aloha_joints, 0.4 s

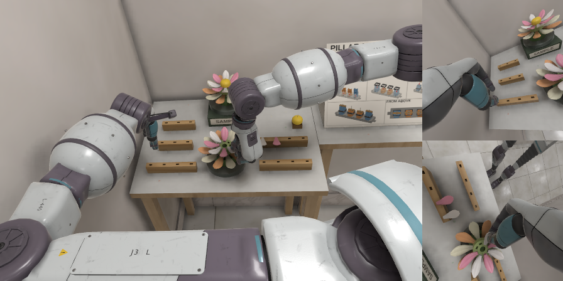R joints 96 6 -95 94 81 -77 -111, 601 235 109, 56 30 -77, -76 -18 -62, 0, tips 22 45 153, 25 66 156, 9 55 81. L joints 108 78 -104 106 -115 47 -141, 683 480 170, 0 0 -100, -100 0 0, 5, tips 21 -40 153, 24 -76 155, 8 -55 93. Torso joints 526. Base. Camera -100 410 928, 68 -10 -72, -25 -96 -11
[1.889, 1.366, -1.821, 1.849, -2.014, 0.817, -2.465, 0.05, 0.021, -0.040, 0.153, 0.024, -0.076, 0.155, 0.008, -0.055, 0.093, 1.676, 0.112, -1.656, 1.635, 1.406, -1.342, -1.936, 0.00, 0.022, 0.045, 0.153, 0.025, 0.066, 0.156, 0.009, 0.055, 0.081, 0.526, 0.000, 0.000, 0.000]

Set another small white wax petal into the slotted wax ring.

[1.891, 1.367, -1.820, 1.849, -2.012, 0.817, -2.466, 0.04, 0.021, -0.040, 0.153, 0.024, -0.075, 0.155, 0.008, -0.054, 0.093, 1.679, 0.059, -1.664, 1.617, 1.344, -1.341, -1.637, 0.00, 0.023, 0.051, 0.152, 0.026, 0.061, 0.154, 0.009, 0.055, 0.081, 0.526, 0.000, 0.000, 0.000]
